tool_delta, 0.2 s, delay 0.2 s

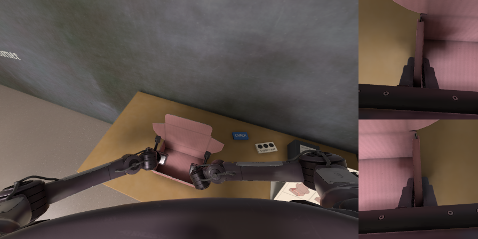R 123 772 232, 20 87 44, 95 -7 -30, 12. L -103 771 313, 11 86 49, 94 8 -34, 12. Base. Camera 803, 0 82 57, 100 0 0

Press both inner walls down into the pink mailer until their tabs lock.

R496501513495505500497 L493500513504504500497 B500500500
